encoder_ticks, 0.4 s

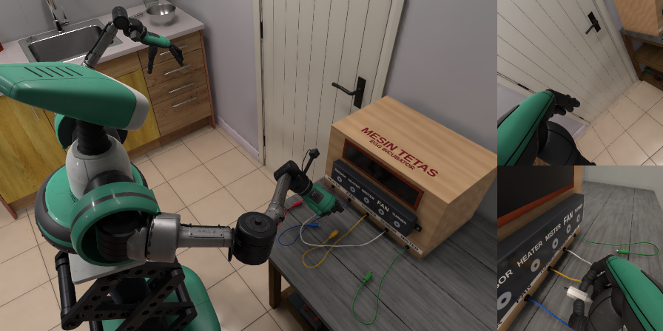R joints 84 25 -96 74 -148 81 -31, 678 -159 78, 52 14 -84, 25 -97 -1, 4, tips 18 33 106, 18 59 108, 6 45 64, -10 41 57, -22 41 52. L joints -32 70 85 120 90 -98 10, 346 465 382, 0 0 -100, -100 0 0, 96, tips 15 12 123, 21 -106 124, 4 -106 125, -13 -107 122, -28 -104 102. Torso joints 220. Base. Camera 128 -778 1043, 28 66 -69, 90 -43 -5
2999,2329,958,2894,359,2971,1699,4,18,33,106,18,59,108,6,45,64,-10,41,57,-22,41,52,1685,2842,3016,3409,3068,934,2157,96,15,12,123,21,-106,124,4,-106,125,-13,-107,122,-28,-104,102,220,0,0,2048

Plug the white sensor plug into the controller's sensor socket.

3021,2261,964,2832,372,2925,1627,0,18,37,104,19,55,106,6,45,64,-10,41,57,-21,40,52,1685,2842,3017,3409,3068,934,2157,96,15,12,123,21,-106,124,4,-106,125,-13,-107,122,-28,-104,102,220,0,0,2048
